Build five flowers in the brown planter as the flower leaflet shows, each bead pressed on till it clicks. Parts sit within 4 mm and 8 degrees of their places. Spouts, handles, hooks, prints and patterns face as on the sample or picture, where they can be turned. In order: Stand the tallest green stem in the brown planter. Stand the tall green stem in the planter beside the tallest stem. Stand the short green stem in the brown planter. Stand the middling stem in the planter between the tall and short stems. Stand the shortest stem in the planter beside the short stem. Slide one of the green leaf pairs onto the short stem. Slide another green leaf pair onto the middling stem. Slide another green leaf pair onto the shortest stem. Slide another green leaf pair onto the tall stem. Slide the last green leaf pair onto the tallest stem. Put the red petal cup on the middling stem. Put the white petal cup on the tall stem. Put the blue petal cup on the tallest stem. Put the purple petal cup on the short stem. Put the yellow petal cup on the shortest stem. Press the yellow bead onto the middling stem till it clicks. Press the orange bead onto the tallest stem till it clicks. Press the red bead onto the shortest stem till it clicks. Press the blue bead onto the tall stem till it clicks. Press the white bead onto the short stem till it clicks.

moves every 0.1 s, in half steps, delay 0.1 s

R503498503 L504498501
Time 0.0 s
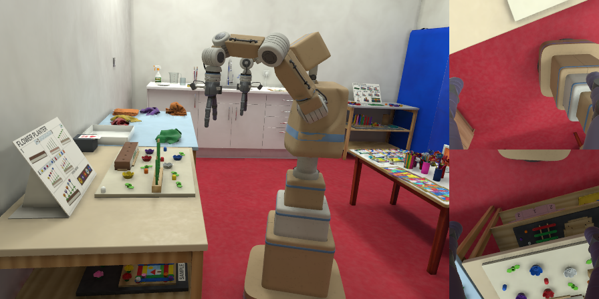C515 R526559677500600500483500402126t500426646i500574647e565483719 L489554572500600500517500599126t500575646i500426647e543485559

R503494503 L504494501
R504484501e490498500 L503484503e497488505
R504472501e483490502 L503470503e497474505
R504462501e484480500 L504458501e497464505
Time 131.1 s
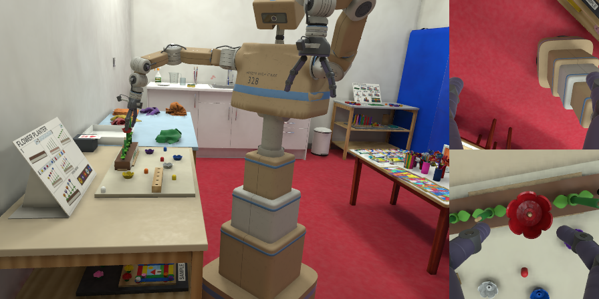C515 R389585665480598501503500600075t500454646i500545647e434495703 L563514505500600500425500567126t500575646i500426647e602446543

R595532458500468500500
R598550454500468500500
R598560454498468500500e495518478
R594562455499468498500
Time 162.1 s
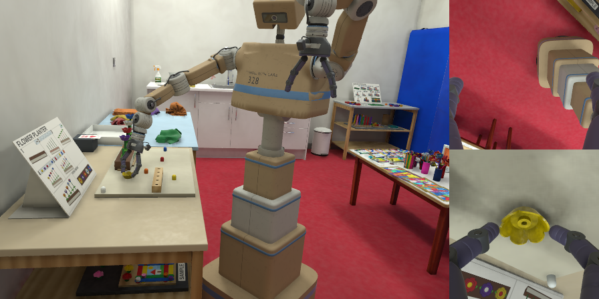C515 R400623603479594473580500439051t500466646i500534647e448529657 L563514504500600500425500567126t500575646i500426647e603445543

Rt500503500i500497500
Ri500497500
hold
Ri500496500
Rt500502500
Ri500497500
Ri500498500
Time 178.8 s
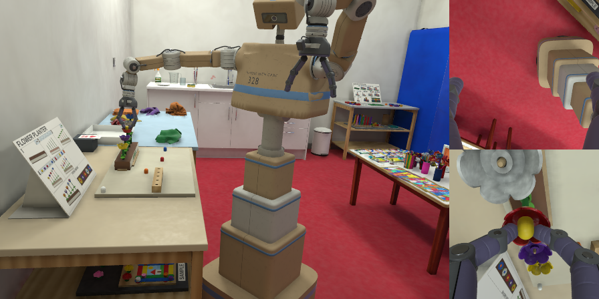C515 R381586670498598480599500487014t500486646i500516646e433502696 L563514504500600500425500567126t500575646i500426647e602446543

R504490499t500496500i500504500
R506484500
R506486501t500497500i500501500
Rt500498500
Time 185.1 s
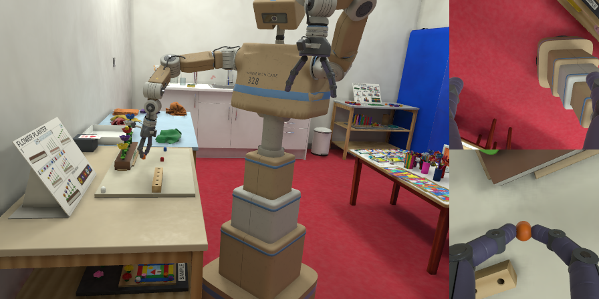C515 R408606636481598505531501595012t500485645i500514646e434505677 L563514504500600500425500567126t500575646i500426647e602446543

R461424589502522500500
R459426589500522500500
R459426589500522498500
R461426589502522499500
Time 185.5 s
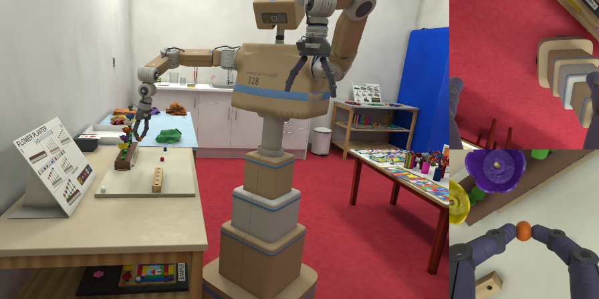C515 R400592653482598508545501589012t500485645i500514646e433498690 L563514504500600500425500567126t500575646i500426647e602446543

R461430591502522500500
R458436595502524500500e509472539
R457446597502524500500
R455452598502524500500
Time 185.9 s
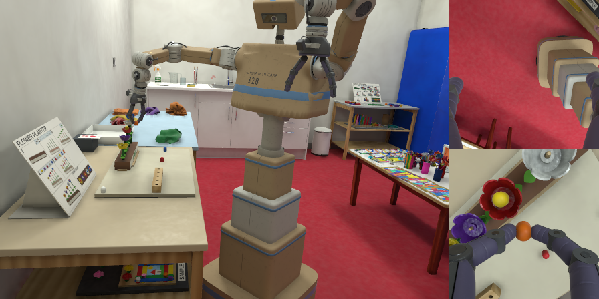C515 R391578674484598511560500580012t500485645i500514646e434492703 L563514505500600500425500567126t500575646i500426647e602446543

R454462602502526500500
R457474599502524500500
R462486585501520502500
R472498561501516502500
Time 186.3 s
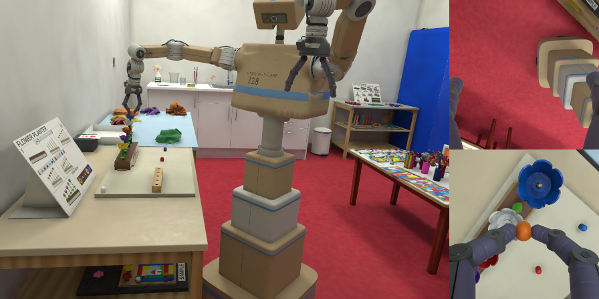C515 R380570696488598513574500568012t500485645i500514646e436490708 L563514505500600500425500567126t500575646i500426647e602446543

R485504537
R496504517504504501500
R501502504
hold
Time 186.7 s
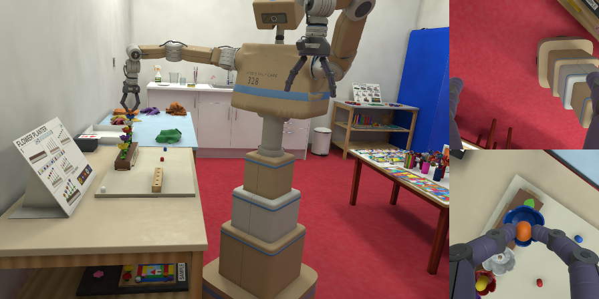C515 R376571705488598516579500562012t500485645i500514646e435492704 L563514504500600500425500567126t500575646i500426647e602446543

R504496501500500502500
hold
hold
hold
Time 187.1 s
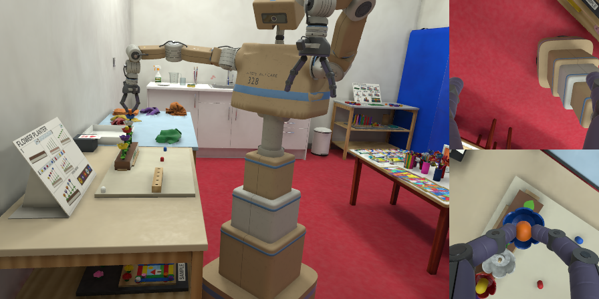C515 R375571705488598515579500561012t500485645i500514646e435492705 L563514505500600500425500567126t500575646i500426647e602446543

hold
R507496498
R507496496
R507496498
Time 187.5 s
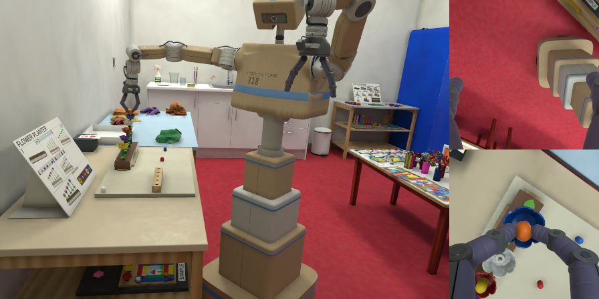C515 R376571704488598516579500562012t500485645i500514646e435492705 L563514505500600500425500567126t500575646i500426647e602446543

hold
hold
R504498501
R504500501
R504504501
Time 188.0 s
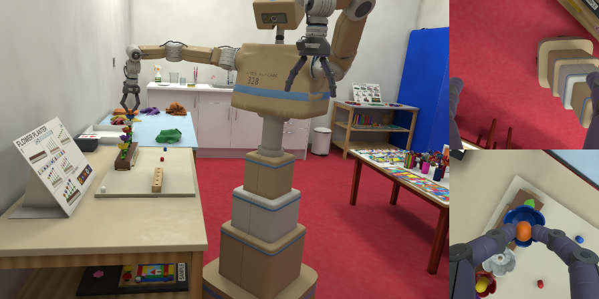C515 R376571704488598515579500562012t500485645i500514646e435492705 L563514505500600500425500567126t500575646i500426647e602446543

R506506501
R506508501
R506510501
R505512503
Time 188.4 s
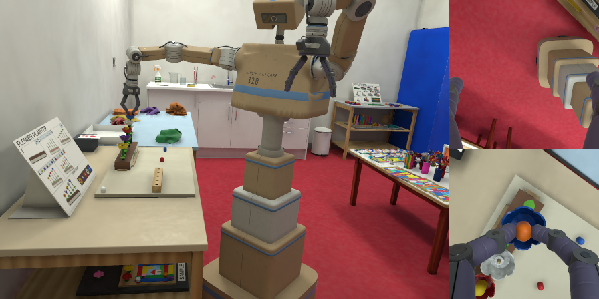C515 R376574705488598516579500562012t500485645i500514646e435493705 L563514505500600500425500567126t500575646i500426647e602446543

R503510503
R503508503
R503510503
hold
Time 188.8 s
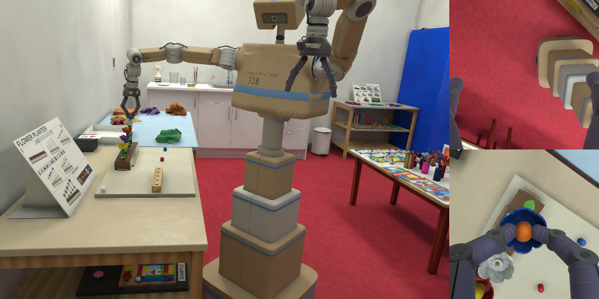C515 R376575705487598515579500562012t500485645i500514646e435494705 L563514504500600500425500567126t500575646i500426647e602446543

hold
R503502503
R503498503
R503498503
hold
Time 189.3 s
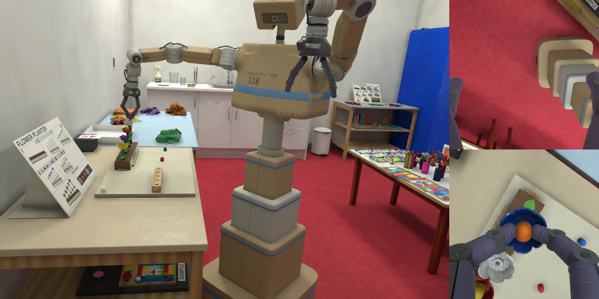C515 R376575705487598515579500562012t500485645i500514646e435494705 L563514504500600500425500567126t500575646i500426647e602446543

hold
hold
R506498501t500507497i500488495
R506496501t500501500i500499500
Rt500498500i500502500
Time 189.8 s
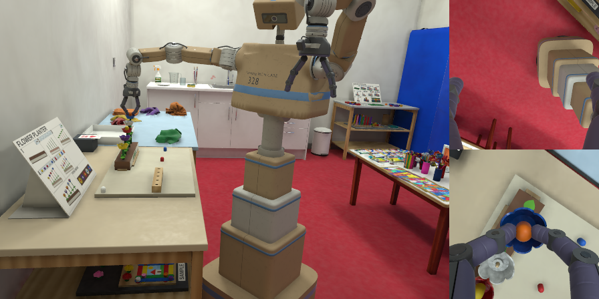C515 R376575705488598515579500562013t500484645i500514646e435493706 L563514505500600500425500567126t500575646i500426647e602446543

R504496501t500497500i500503500
R504490501
R506484501
R506486501i500503500
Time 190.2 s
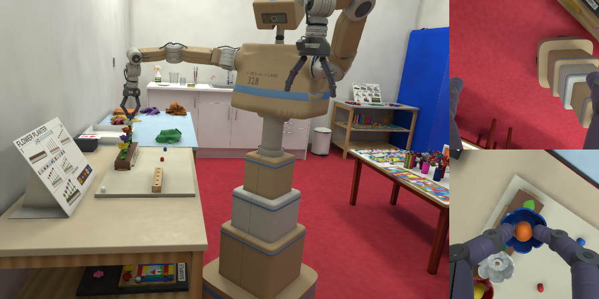C515 R376574705488598516579500562019t500481645i500517646e435493706 L563514505500600500425500567126t500575646i500426647e602446543

Rt500499500
hold
R504496499t500499501i500502501
R504494499t500493501i500507501
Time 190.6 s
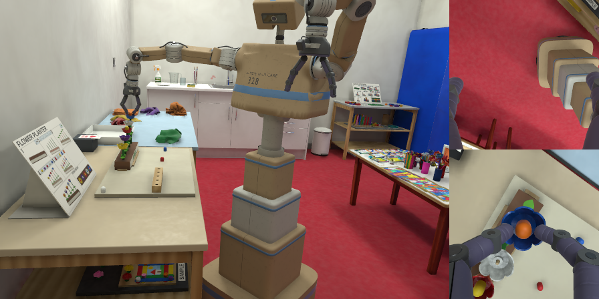C515 R376573705488598515579500562023t500480646i500519646e435493706 L563514505500600500425500567126t500575646i500426647e602446543

R504490499t500490500i500510500
R506484493500498498500i500509500
R513480474502492500500
R520482453503486503500
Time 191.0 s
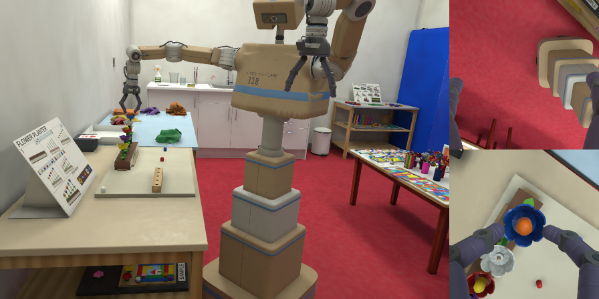C515 R377571702488598516577500564042t500470646i500529647e435491706 L563514505500600500425500567126t500575646i500426647e602446543

R533496432503478503500
R545514417503472503500
R557528413503468505500
R563538419503468505500e498506493
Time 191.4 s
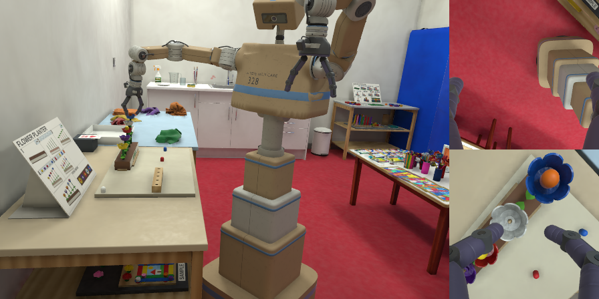C515 R385574686481597516563499578043t500470646i500529647e436492708 L563514504500600500425500567126t500575646i500426647e602446543

R571548429501470504500
R575556440501472504500
R576568451501474502500
R576576461501474502500
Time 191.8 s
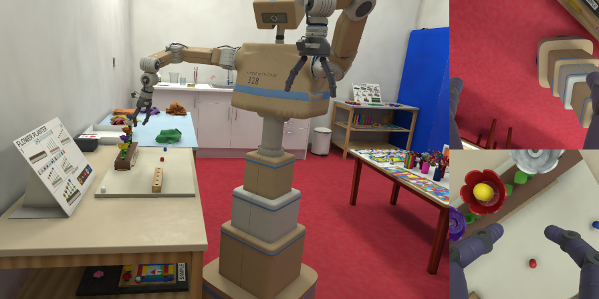C515 R400587672474596514545499589043t500470646i500529647e435495706 L563514505500600500425500567126t500575646i500426647e602446543

R577578472499476504500
R579578480499476504500
R578578486499476504500
R575578490501478504500
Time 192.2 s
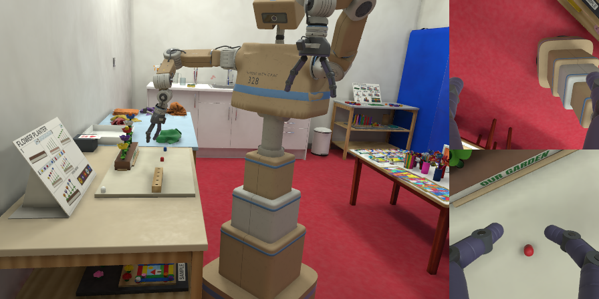C515 R416604667469595509528500596043t500470646i500529647e434503702 L563514504500600500425500567126t500575646i500426647e602445543

R564568493500482502500
R548552498500486502500
R529534501
R512516501498496500500
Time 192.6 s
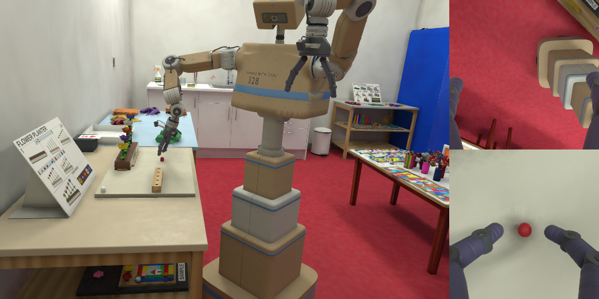C515 R426617666466594507518499598043t500470646i500529647e434511697 L563514504500600500425500567126t500575646i500426647e602446543

R504504501
R501500502500500500500
hold
R502496500
